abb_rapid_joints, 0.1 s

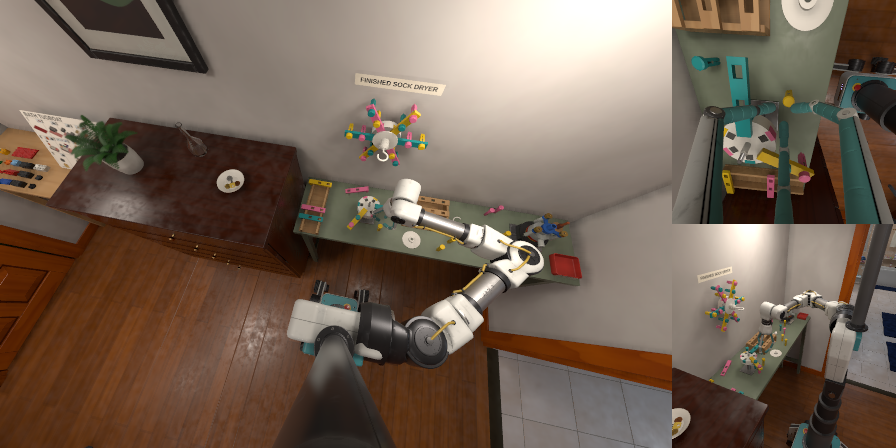R joints 83 50 -87 131 81 -86 -73, 475 -122 917, 6 8 -99, -90 44 -2, 25, tips 0 -21 199, 16 9 198, -16 9 198. Torso joints 354. Base. Camera 62 4 1853, 35 8 -93, 21 -98 0
MoveAbsJ [83.4,49.9,-86.9,130.8,80.7,-86.0,-73.3], vmax, fine, tool0;
g_MoveTo 25.1;
Set_thumb [0.0,-21.0,198.6];
Set_index [15.5,8.9,198.0];
Set_middle [-15.7,8.9,197.8];
Set_torso [354.1];
Set_base [0.0,0.0,0.0];

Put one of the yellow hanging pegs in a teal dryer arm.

MoveAbsJ [81.0,50.1,-87.9,130.9,78.2,-84.4,-68.6], vmax, fine, tool0;
g_MoveTo 33.4;
Set_thumb [0.0,-23.1,199.9];
Set_index [20.5,11.6,199.8];
Set_middle [-20.0,11.8,199.7];
Set_base [-0.1,-0.1,0.0];
